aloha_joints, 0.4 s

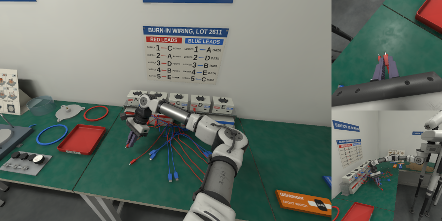R joints 30 82 -90 91 115 -83 -79, 679 235 98, -41 37 -84, 66 75 1, 11. Torso joints 653. Base. Head 7 39. Camera 255 11 657, 77 10 -63, 13 -99 0
[0.521, 1.440, -1.568, 1.595, 2.007, -1.445, -1.379, 0.10, 0.653, 0.000, 0.000, 0.000, 0.126, 0.675]

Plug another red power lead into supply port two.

[0.654, 1.483, -1.573, 1.751, 1.898, -1.133, -0.791, 0.00, 0.654, 0.000, 0.000, 0.000, 0.125, 0.675]
